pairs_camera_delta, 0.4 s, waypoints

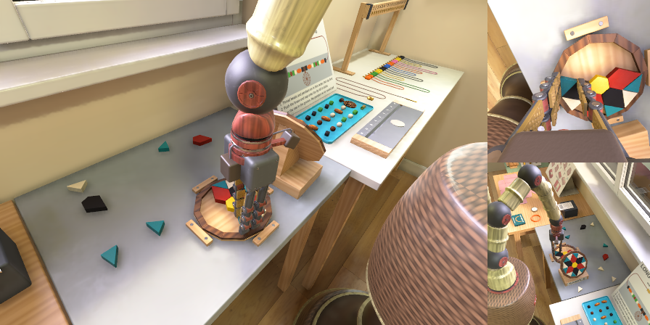R 1 108 500, -5 77 64, -52 -57 63, 28. Camera 1202, 5 -77 -64

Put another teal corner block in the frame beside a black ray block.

position x=+0 y=+0 z=+0 rotation rx=-0.1 ry=+0.4 rz=+0.3 grip=+15
